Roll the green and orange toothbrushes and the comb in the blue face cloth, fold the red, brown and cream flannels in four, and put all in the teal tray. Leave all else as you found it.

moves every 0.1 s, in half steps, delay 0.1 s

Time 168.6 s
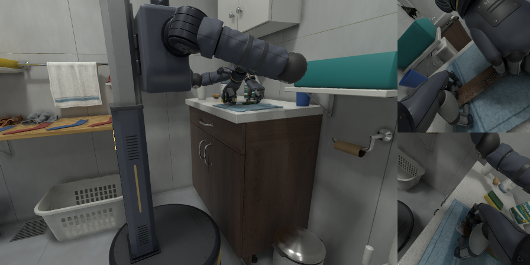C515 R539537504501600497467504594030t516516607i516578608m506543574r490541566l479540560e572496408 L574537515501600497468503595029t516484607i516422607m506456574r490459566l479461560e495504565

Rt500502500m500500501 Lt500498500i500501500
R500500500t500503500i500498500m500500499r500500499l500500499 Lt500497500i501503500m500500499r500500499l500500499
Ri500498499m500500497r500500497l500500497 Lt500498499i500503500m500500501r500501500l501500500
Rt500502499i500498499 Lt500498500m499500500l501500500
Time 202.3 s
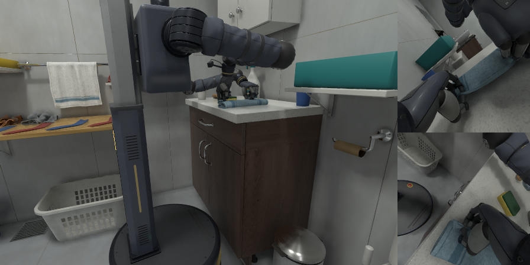C515 R533533502514593465465538586000t518539606i519554607m506545563r490543556l478541551e572485429 L572534521513594468464535587000t517460605i520445607m506455563r490457556l478458551e484514566

Rt500503498i500499499m500500502r500499502l500499501 Lt501499499i500502498m500500502r500501502l500501501
Rt500495500i499507500m500499506r500499503l501499503 Lt500507501i499494500m500501507r500501504l501502505
Rt500488502i498512501m500497509r500498508l501498507 Lt500512502i498489501m500501507r500503507l500501506
Rt500487500i498512501m500499505r500498507l501499505 Lt500513503i498488501m500500506r500502508l501502507
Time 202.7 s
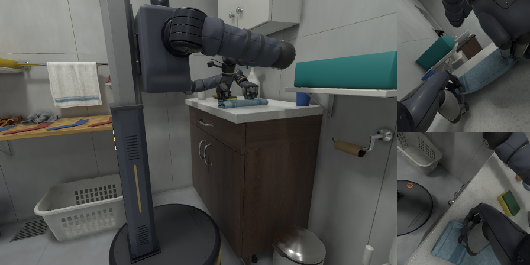C515 R533532502514593465465538586000t517537606i519558606m507544567r490542558l478540553e572485429 L572534521513594468464535587000t518463605i519442607m506456567r490458559l478460554e484514566

Rt500491500i499507501m500500506 Li499493501m500500506r500501505
Rt500497499r500499503l500500502 Lt500503500r500500502
Lr500500501l500500501
Rl500500502 Lr500500501
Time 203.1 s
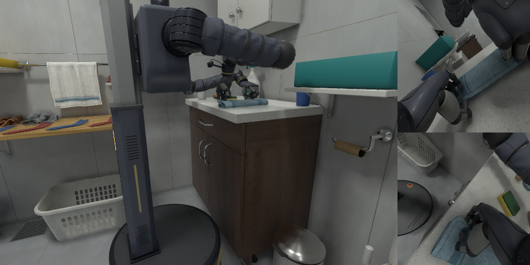C515 R533532502514593465465538586015t518526606i517568608m507543574r490540565l478539558e572485429 L572534521513594468464535587014t517474607i517432608m506456574r490460565l479461559e484514566

hold
hold
R500500503 L499500502
R497502508502500501500 L498502506502500501500
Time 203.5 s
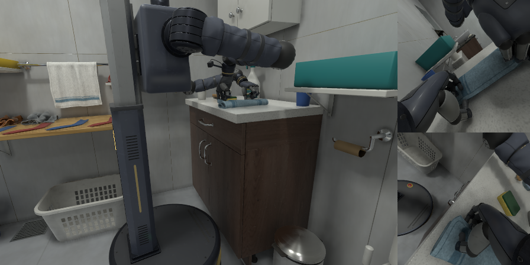C515 R533533503514593465465538586014t518526606i517568608m507543574r490540566l478539559e572485429 L572534521513594468464534587014t517473606i517432608m506456574r490460566l479461560e484514566

R492504514505500504500 L495504514503500502500
R490504520508500503500 L493504517508500503500
R490502525509500504500 L492498521509500504500
R490496527511500505500 L491490523511500505500
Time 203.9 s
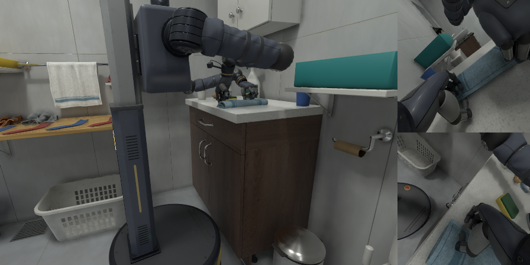C515 R531533507512595470464533587014t518526606i517568608m507543574r490540566l478539559e571487430 L570535525511596473464529588014t517473606i517432608m506456574r490460566l479461560e483512568

R493486520512500504500 L490482520512500504500
R496478512510500503500 L492474514509500504500
R499472504508500503500e505486494 L493470510506500502500
R502468501508500503500 L494466508504500501500
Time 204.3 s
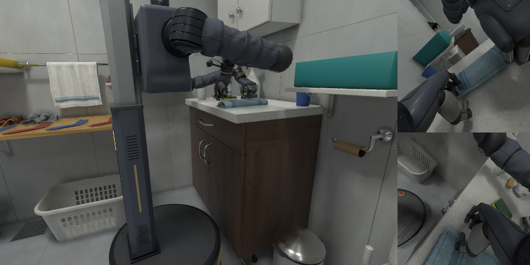C515 R530528511509597477463524590014t518526606i517568608m507543574r490540566l478539559e571486430 L568529529509598480463522590014t517473606i517432608m506456574r490460566l479461560e483508571

R502468501508500503500 L494466508503500502500
R500470500508500503500 L494466508505500504500
R500472500506500502500 L495470506
R500474500503500502500 L494474505504500501500
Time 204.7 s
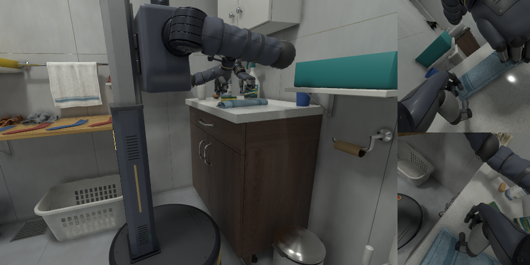C515 R530522511507598482463519591014t518526606i517568608m507543574r490540566l478539559e572484428 L567523531507598482462519591014t517473606i517432608m506456574r490460566l479461560e484504572

R500482500503500502500 L496482505
R500490500 L499488502
R500496500 L500494500
R500498500
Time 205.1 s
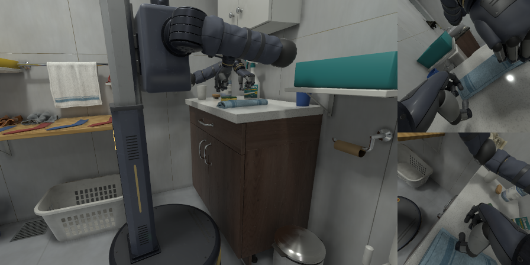C515 R530520511506598484462517591014t518526606i517568608m507543574r490540566l478539559e573483428 L567520531507598484463518591014t517473606i517432608m506456574r490460566l479461560e484503573

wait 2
Lt500501501i500499502
Lt501506509i499491511m499499512r500500503l501500501
Lt500519517i500477517m498486535r499499525l501502514
Lt499530515i502470513m498463546r497474550l499490538
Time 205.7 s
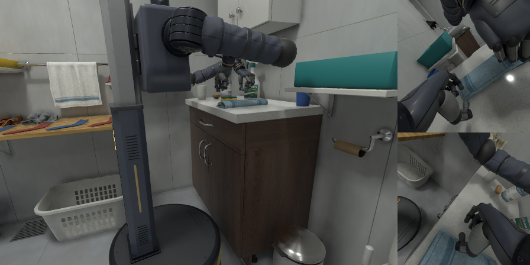C515 R530520511506598484462518591014t518526606i517568608m507543574r490540566l478539559e573483428 L567520531507598484463518591037t518486620i516415623m505451600r490462582l480463568e484503573

Lt498530507i504476505m499443536r495448551l495458546
Lt499521500i504488500m500458517r498437529l492434526
Lt498510499i502494499m500475502r500464508l492446504
Lm500488499r502482498l498474494
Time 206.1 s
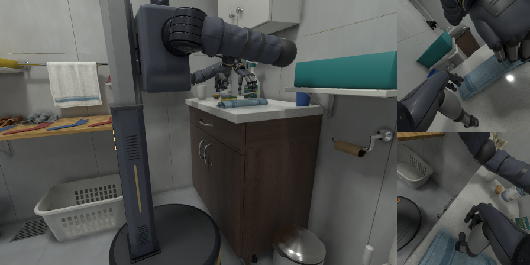C515 R530520511506598484462518591014t518526606i517568608m507543574r490540566l478539559e572483428 L567520531507598484463518591096t516511623i521396625m504402626r487401624l472403606e485503573

Lt499501500r501492498l500492496
hold
hold
Rt500500501i500501502
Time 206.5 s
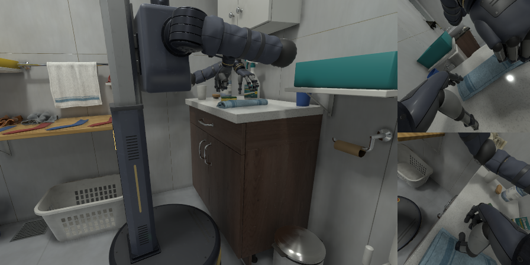C515 R530520511506598484462518591014t518526606i517568608m507543574r490540566l478539559e572483428 L567520531507598484463518591096t515512623i521395624m504394625r488393622l472398603e484503573

Rt500494509i499509511m499501512r500499505l501499501
Rt500481517i500523517m498512532r499502527l502497515
Rt500469516i502530514m498540547r497529551l499509539
Rt498470508i504524505m498559537r497557549l493542547
Rt498480500i504511500m500543518r499556527l491562528
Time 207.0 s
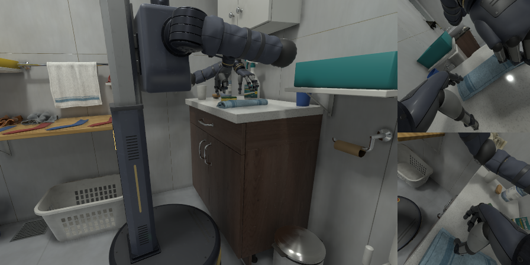C515 R530520511506598484462518591065t518502625i518597626m504566617r489552608l479540588e573483428 L567520531507598484463518591096t515512623i521395624m504394625r488393622l472398603e484503573

Rt498491498i503506498m500524501r500536505l494553504
Rm500511499r501517498l498528493
Rr500510498l501511495
Rl501504498
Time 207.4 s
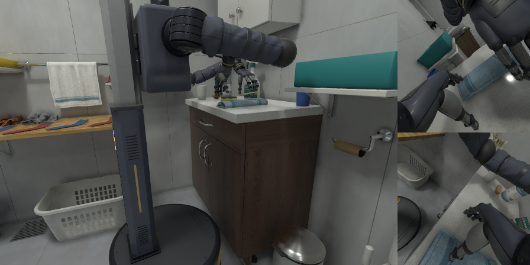C515 R530520511506598484462518591096t515488623i521603625m504605625r488604622l471603603e572483428 L567520531507598484463518591096t515512623i521395624m504394625r488393622l472398603e484503573

Rl501502499
Rr500501500
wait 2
R502500497 L501500496502500501500
R505500494502500501500 L503500490
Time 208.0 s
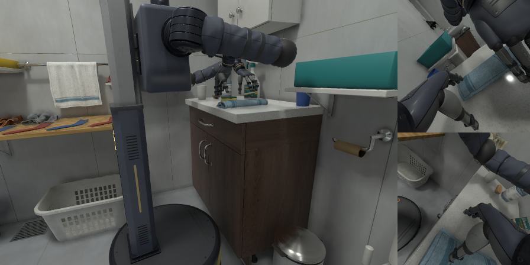C515 R530520511506598484462518591096t515488623i521603625m504606625r488607621l472605602e573483427 L567520531507599484462517591096t515512623i521395624m504394625r488393622l472398603e485503573

R509500487506500502500i500503499 L504500481503500502500
R514502483506500502500 L505502472508500503500
R518504478508502503500 L507502463508500503500
R519502477509502504500 L509502460508500503500
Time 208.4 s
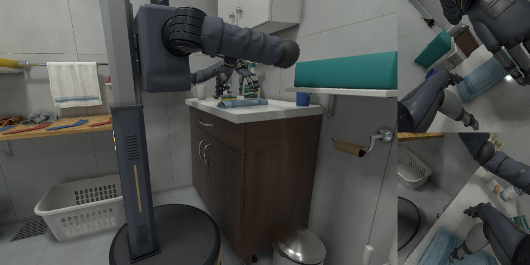C515 R533520508505599487462514592096t515488623i521604625m504606625r488607621l472605602e574485421 L568520527505599488462513592096t515512623i521395624m504394625r488393622l472398603e488502571

R520502475508500503500 L509504460509500504500
R520504475508500503500 L509504460509502504500
R519510477508500503500 L507508463508502503500
R515514479508500503500 L507514466508500503500
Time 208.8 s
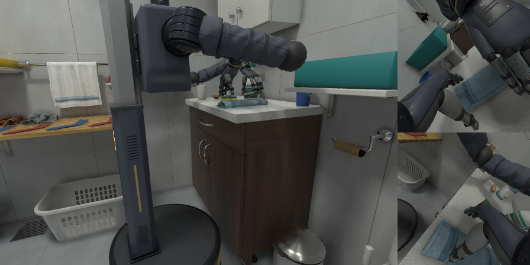C515 R537521503502600494463507593096t515488623i521604625m504606625r488607621l472605602e574488411 L570521518502600494463506593096t515512623i521395624m504394625r488393622l472398603e494502567

R513520482508500503500 L505518472508500503500
R509520487508500503500 L504520478506500502500e510500493
R507516490 L503516485504500501500e507498497
R504508495503500500500 L501508491
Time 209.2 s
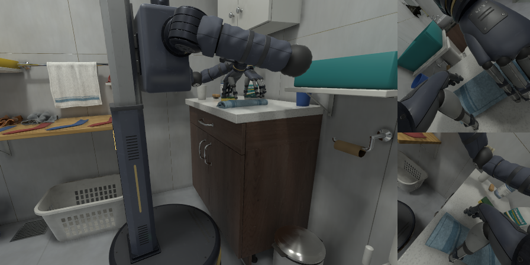C515 R540525500500600500463500593096t515488623i521604625m504606625r488607621l472605602e573492404 L571525513499600499463500593096t515512623i521395624m504394625r488393622l472398603e496502565

R501504498
R500502500500500500500 L498502499
hold
L500500500
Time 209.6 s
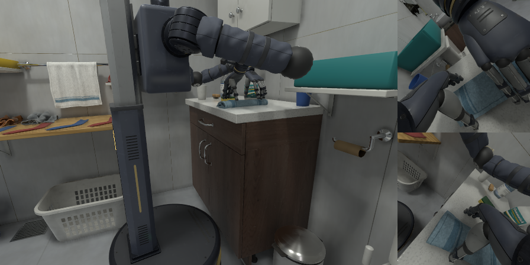C515 R540526499500600500463500593096t515488623i521604625m504606625r488607621l472605602e573493403 L571526512500600500463500593096t515512623i521395624m504394625r488393622l472398603e497502565

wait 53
R500502500 L500502500
R498504499 L500506500
R500508497 L501508498
R501510498 L501510498
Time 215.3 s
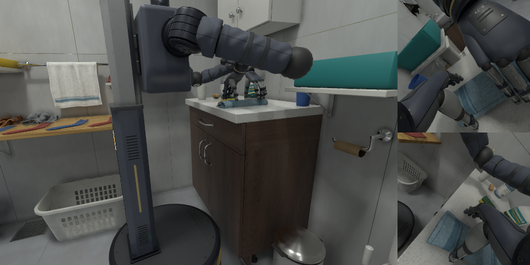C515 R540527499500600500463500593096t515488623i521604625m504606625r488607621l472605602e573493403 L571527512499600500463500593096t515512623i521395624m504394625r488393622l472398603e496502565

R500510500 L501510498
R500510500 L500510500
R498512499 L500510500
R500512497 L500512500
